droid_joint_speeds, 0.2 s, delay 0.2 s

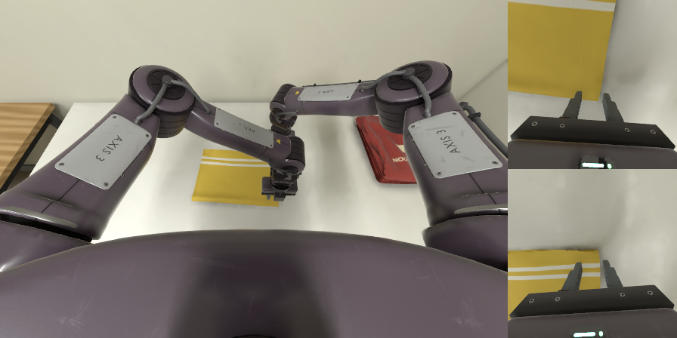R joints 86 10 -126 64 -54 12 -30, 550 -92 846, 0 2 -100, -2 -100 -2, 39. L joints 85 -10 -123 84 -58 -2 4, 359 -80 843, 0 2 -100, -2 -100 -2, 39. Torso joints 819. Base. Head 0 62. Camera 122 -1 1511, 47 0 -88, 0 -100 0

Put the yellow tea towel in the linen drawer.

[-0.11, -0.06, -0.04, -0.15, 0.07, 0.01, -0.04, 0.69, -0.27, 0.02, 0.13, -0.21, -0.14, -0.18, -0.24, 0.69, -0.004, 0.000, 0.000, 0.00, 0.00, 0.00]
